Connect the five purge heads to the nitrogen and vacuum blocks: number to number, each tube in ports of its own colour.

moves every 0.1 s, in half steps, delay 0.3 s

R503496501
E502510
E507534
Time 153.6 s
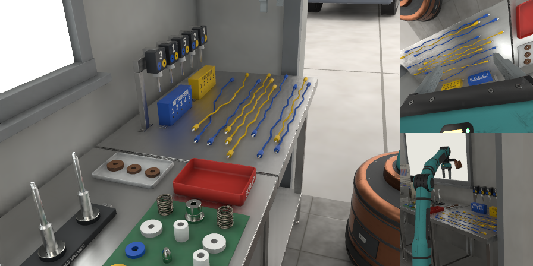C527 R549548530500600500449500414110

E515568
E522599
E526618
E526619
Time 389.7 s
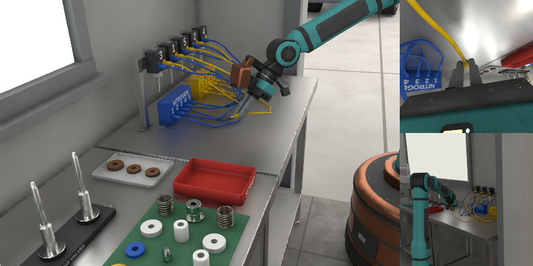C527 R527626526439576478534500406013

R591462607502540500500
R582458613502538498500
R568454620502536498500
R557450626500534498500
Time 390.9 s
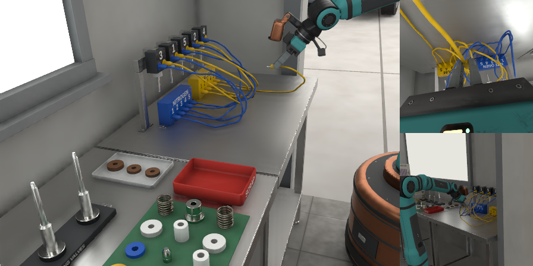C527 R561604582437577514477499403013

R457448626500512500500
R439456621502510499500
R421468612502508499500
R405478603
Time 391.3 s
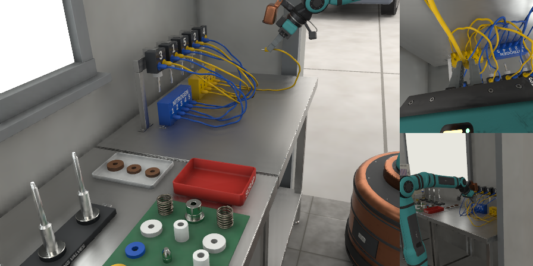C527 R558594604439577519469499405013

R392488588501504502500
R386496576
R382502567
R384506561
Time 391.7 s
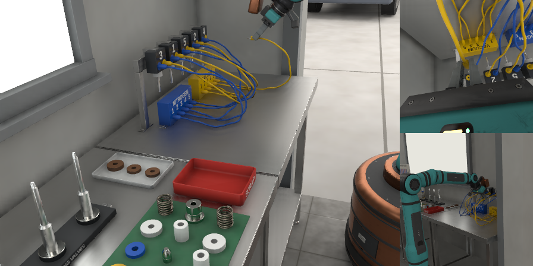C527 R546588624440577523464500407013

R393510551
R407512543
R432510529
R454504520
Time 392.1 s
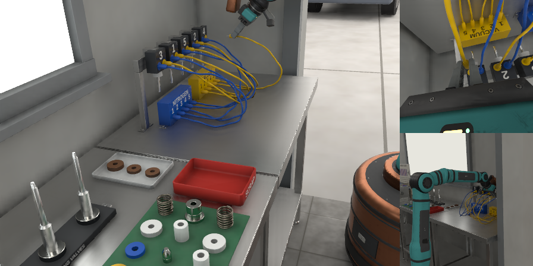C527 R525588636441577523463500407013

R476498510
hold
hold
hold
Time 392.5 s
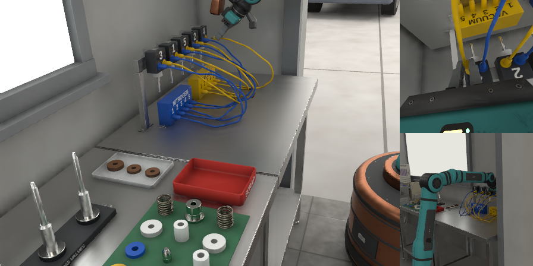C527 R512591642440577523463500407013

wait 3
R504496499
hold
hold
R496500501501500504500
R491500504503500507500
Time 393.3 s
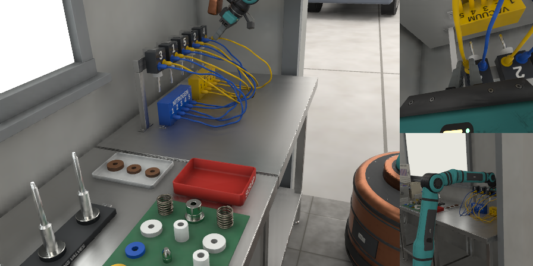C527 R510591643440577523463500407013

R485500506
R485498506
R485498506
R488498507
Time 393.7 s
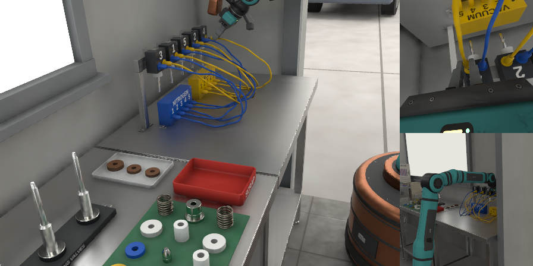C527 R509591643438575524463500407013

R491496506
hold
hold
hold
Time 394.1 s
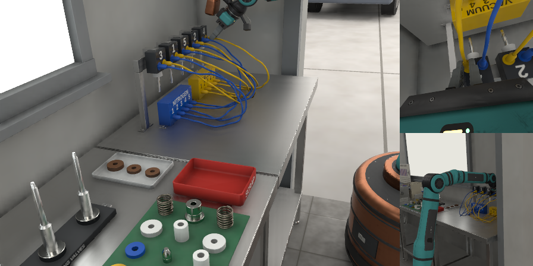C527 R506591644438574525463500407013

R487498505502500506500
R476498510504500509500
R468498513504500509500
R468498513504500509500
R468498513
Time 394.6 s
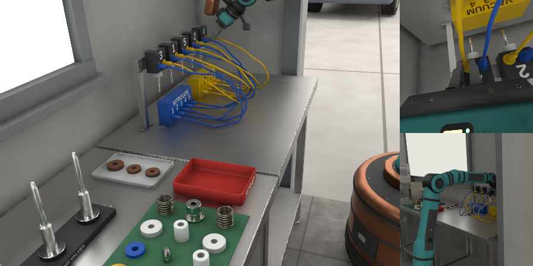C527 R506591644438575524463500407013

hold
R487498505501500502500
R500498500499498498500
R504498499
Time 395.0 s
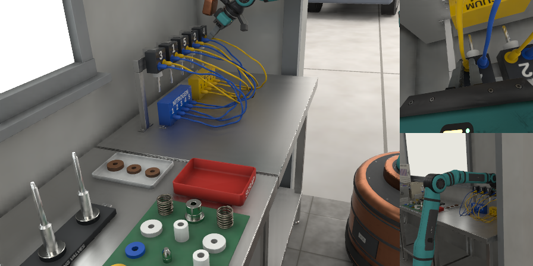C527 R504591645437573525463500407013

R507498497
hold
R506498498500500500500
hold
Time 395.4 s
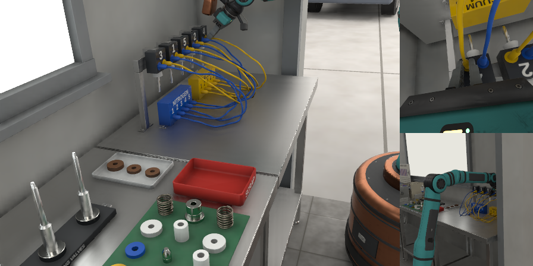C527 R504591645438574525463500407013

hold
hold
R504496499500500500500
hold
hold
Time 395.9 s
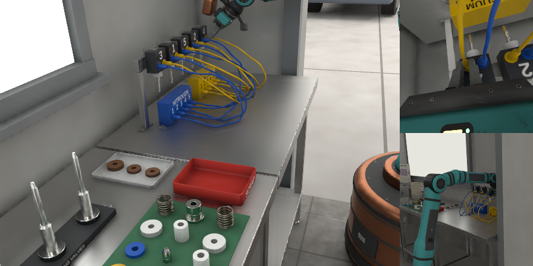C527 R504591645437574525463500407013

hold
R506496498500500500511
hold
R507496497
R506498500
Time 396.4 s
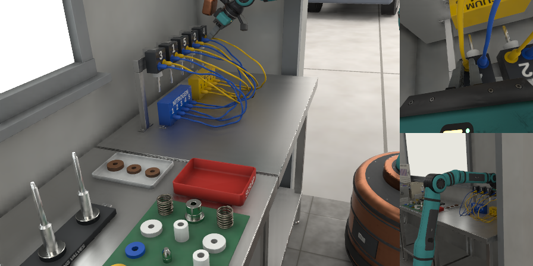C527 R504591645437574525463500407013

R508494499
R516480496
R529462486
R551446471
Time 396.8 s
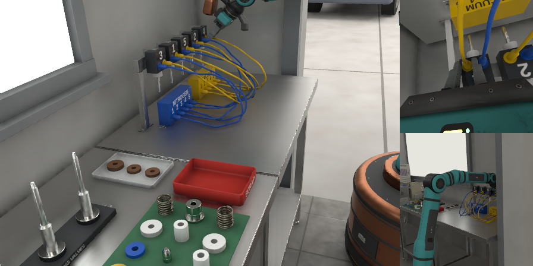C527 R504591645437574525463500407024

R569442453
R583446432
R587456417
R586462407
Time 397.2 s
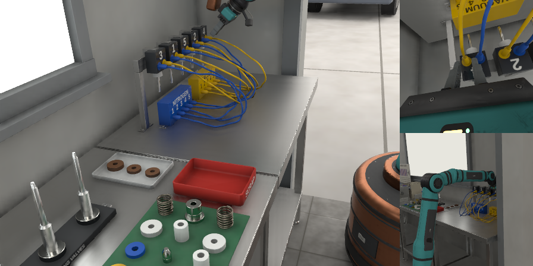C527 R508586643438574525463500407024

R582464404500500500540
R579464401501500502540
R576462400501500502540
R573458397499500503540
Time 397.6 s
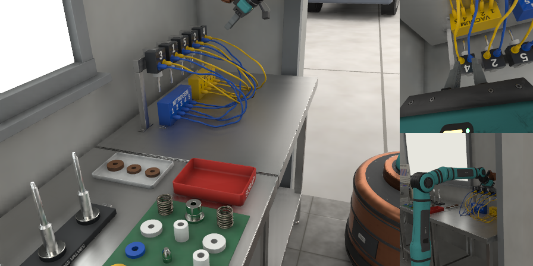C527 R524577628437574525463500407024

R570458396498498501540
R566456396
R561460400500500500500
R554462409501500502500
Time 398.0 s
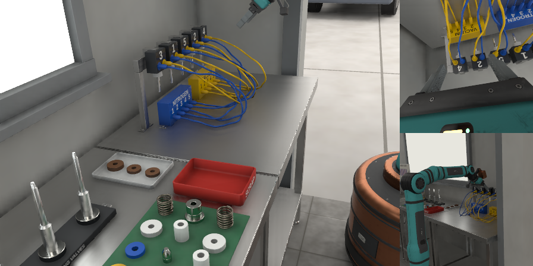C527 R535572613436573526462500407091

R544468426
R533476448
R521484468
hold
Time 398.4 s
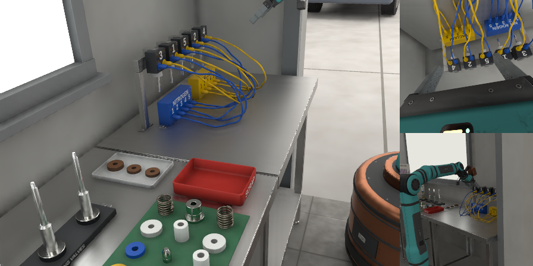C527 R547565594436572526463500407110

R506496493
hold
hold
hold
